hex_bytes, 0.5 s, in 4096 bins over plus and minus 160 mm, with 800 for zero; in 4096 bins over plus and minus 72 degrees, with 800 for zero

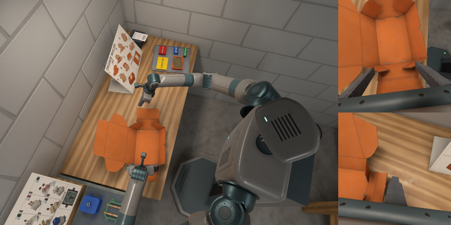R -145 1197 625, -37 92 -10, 0 11 99, 0. L -99 1210 225, 0 94 34, 100 0 0, 126. Base. Camera 1329, 4 90 43, 100 -4 0

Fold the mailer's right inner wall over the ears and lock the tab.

7B15B58BA88988683DFFF7D68068AA80080080011B800800800
